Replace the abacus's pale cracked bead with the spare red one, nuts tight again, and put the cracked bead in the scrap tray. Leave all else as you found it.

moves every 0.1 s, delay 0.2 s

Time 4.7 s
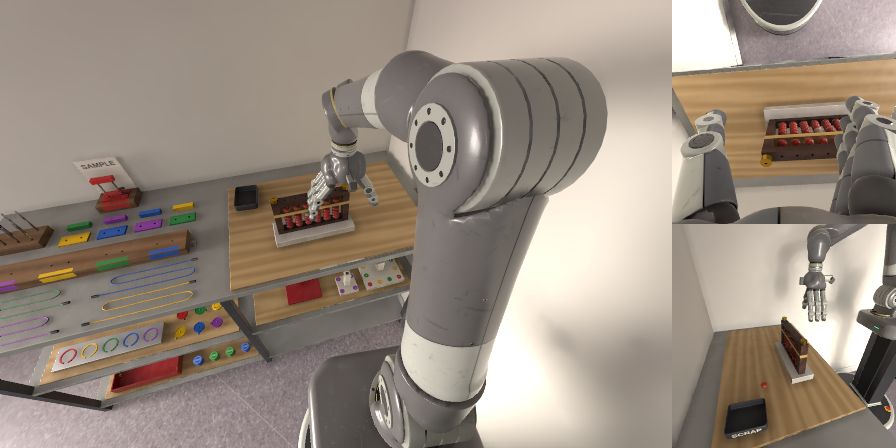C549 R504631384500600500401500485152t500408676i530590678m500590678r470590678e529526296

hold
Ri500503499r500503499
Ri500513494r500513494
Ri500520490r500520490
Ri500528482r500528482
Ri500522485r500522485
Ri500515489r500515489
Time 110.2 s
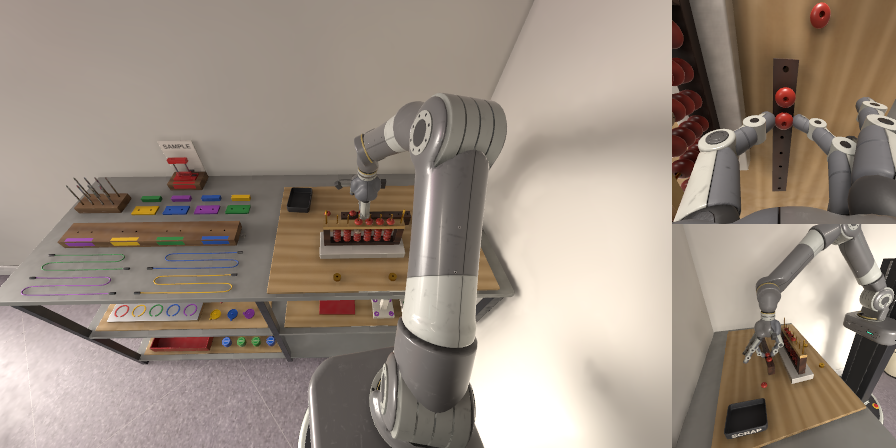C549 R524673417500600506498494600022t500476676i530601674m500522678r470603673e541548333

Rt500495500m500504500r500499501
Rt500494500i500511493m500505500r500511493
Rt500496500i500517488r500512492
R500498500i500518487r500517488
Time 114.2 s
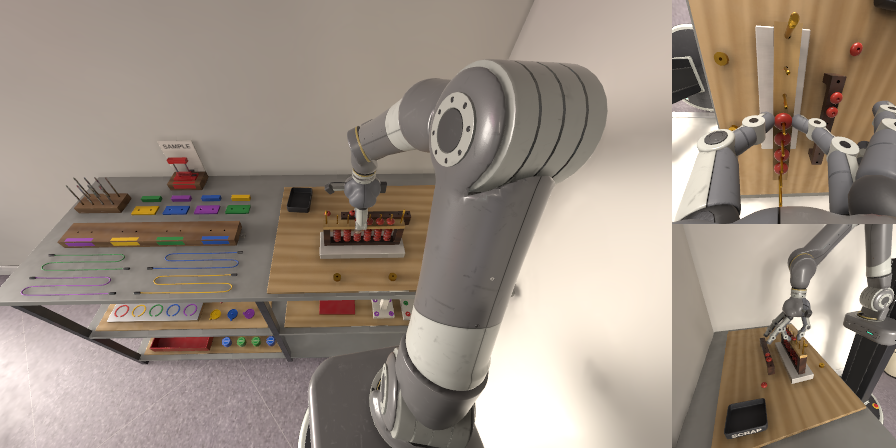C549 R517647388500600506498494600021t500475675i530613666m500520678r470614666e536528301

R510478519i500492505r500492505
R518494536i500492505r500492505
R522511546i500492504r500492505e514518540
R523522545i500492504r500492504
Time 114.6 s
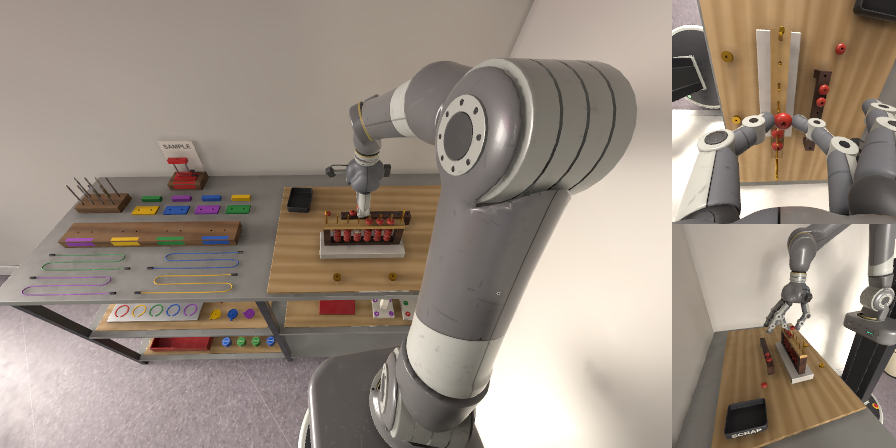C549 R520637394500600506498494600021t500475676i530605671m500520678r470605671e537529304

R520534537
R515545528
R510551521i500497501r500497501
R508549515
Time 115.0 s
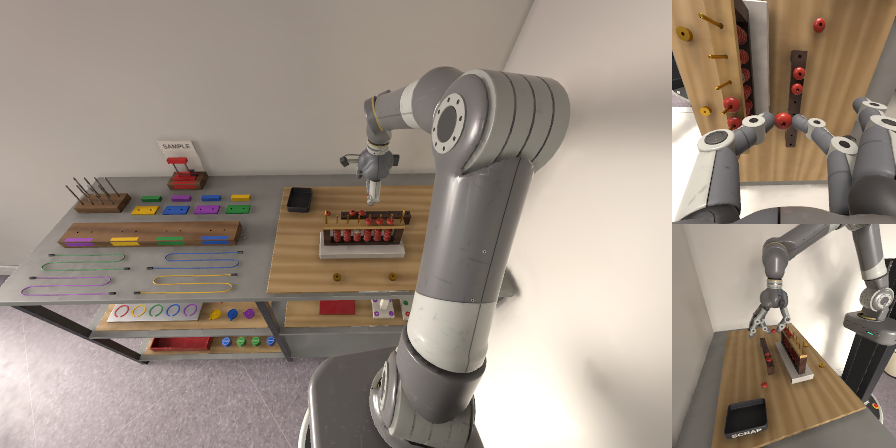C549 R529649411500600505498495600021t500475676i530597675m500520678r470597675e542539322

R504534507
R501518502
R500511500
R500512500
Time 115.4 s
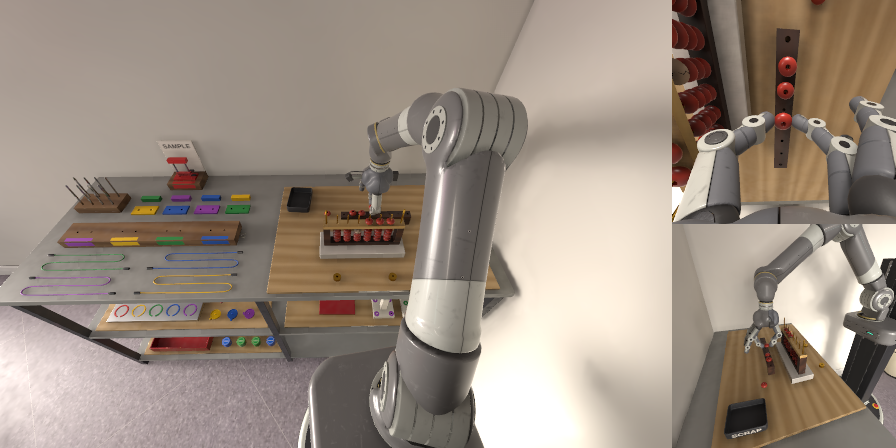C549 R532667417500600505499495600021t500475676i530594676m500520678r470594676e544546330

R500512500
R500510500t500506498m500492497
R500506500t500502499m500497499
R500503500t500499500m500501500
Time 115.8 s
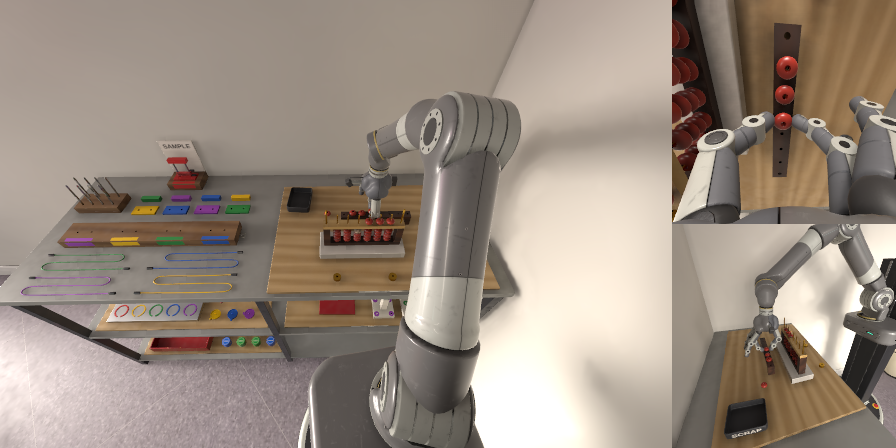C549 R532672417500600506498494600021t500475676i530594676m500520678r470594676e544548332

Rt500498500m500502500
Rt500496500m500503500
Rt500495500m500504500
Rt500495500i500514493m500506500r500514493
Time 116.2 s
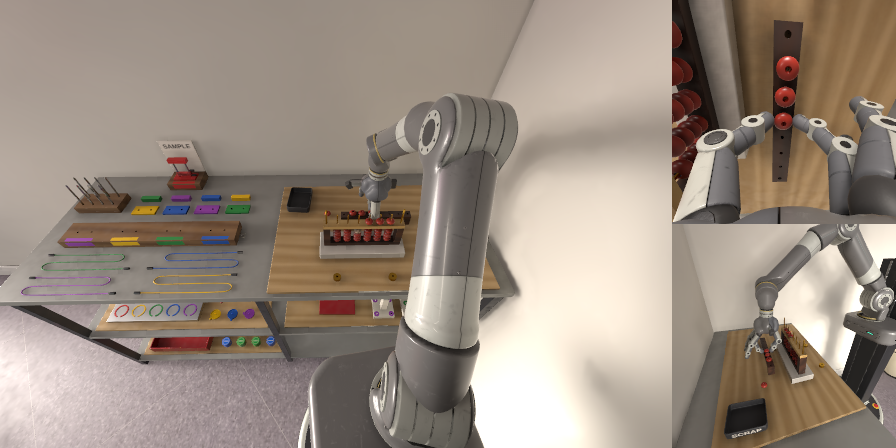C549 R532673417500600506498494600025t500474676i530594676m500523678r470594676e544548333

Rt500497500i500520489r500520489
R500498500r500522487
R500489500i500516489r500516489
R500478499i500512491r500511491
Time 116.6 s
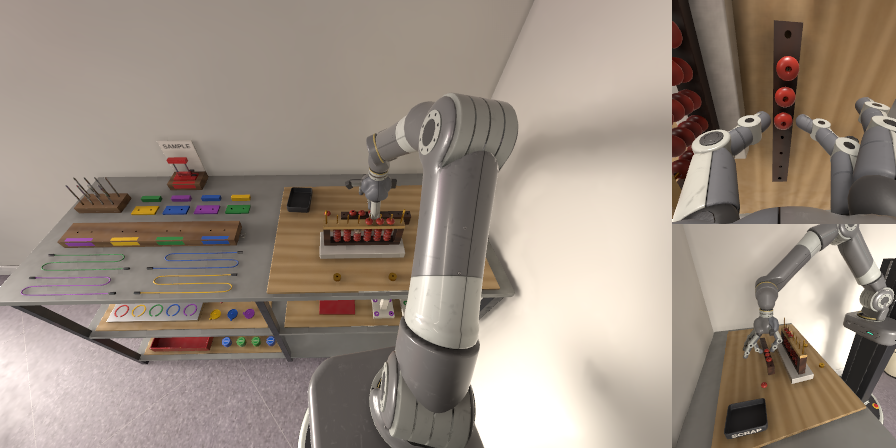C549 R532673417500600506498494600035t500469676i530608669m500528678r470609669e544548332

R499463495i500510492r500507494
R498451492i500506495
R497445488r500503498
R496446484
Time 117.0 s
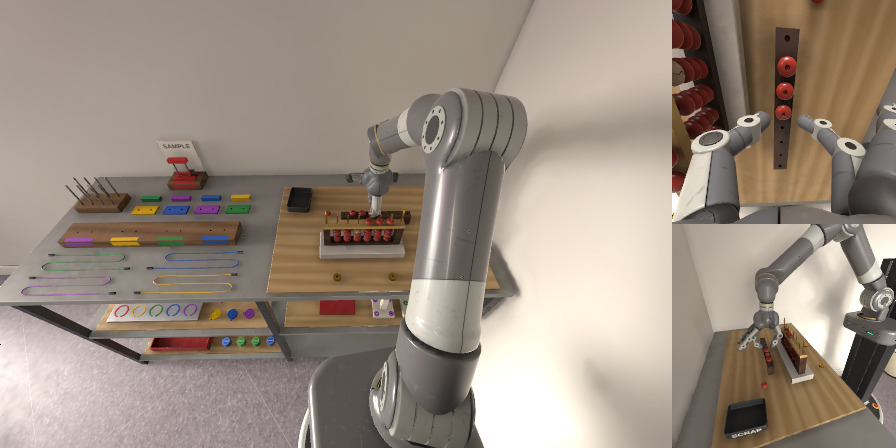C549 R532657415500600506498494600036t500469676i530623658m500529678r470623658e543541325

R495457477
R493470469
R491487460
R491500455r500502498
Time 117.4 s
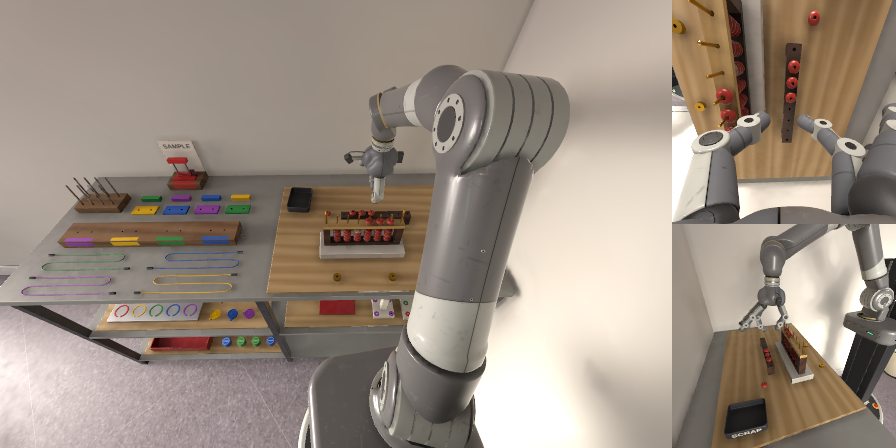C549 R530639407500600507498493600036t500469676i530624657m500529678r470623658e540532310

R492505462
R495505474
R497504487
hold
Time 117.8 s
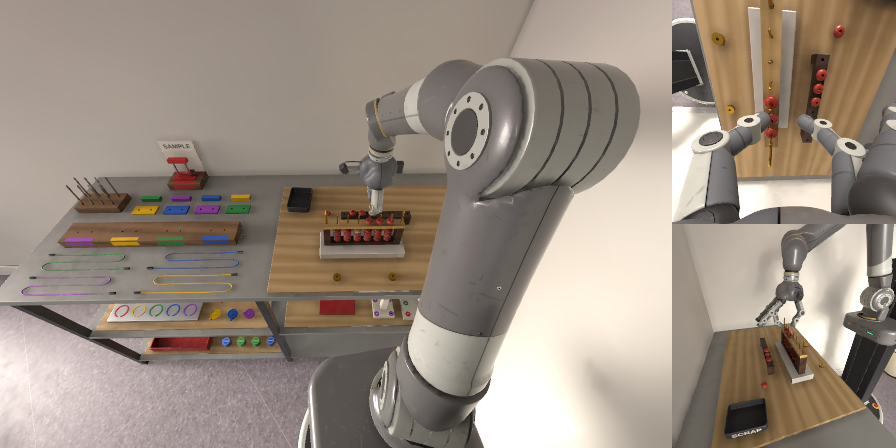C549 R526639389500600506498494600036t500469676i530624657m500529678r470623659e537526297

R500500500
hold
hold
R500507500
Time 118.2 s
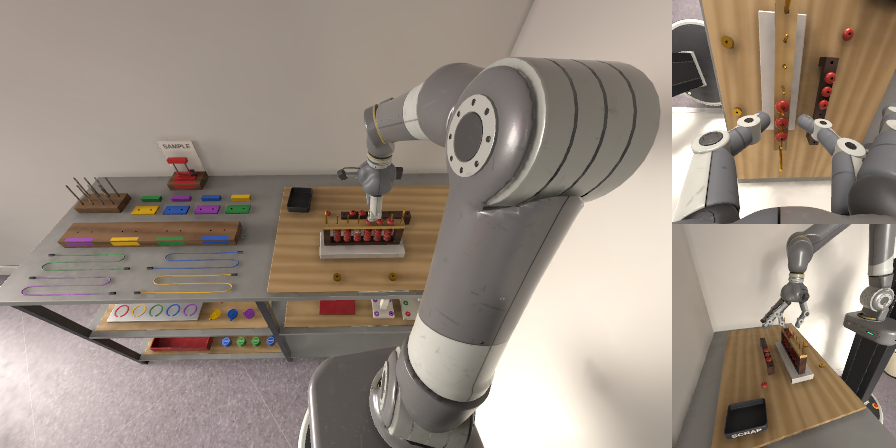C549 R526639388500600506498494600036t500469676i530624657m500529678r470623659e537526296

R500515500
R500521501
R500523500
R500520499
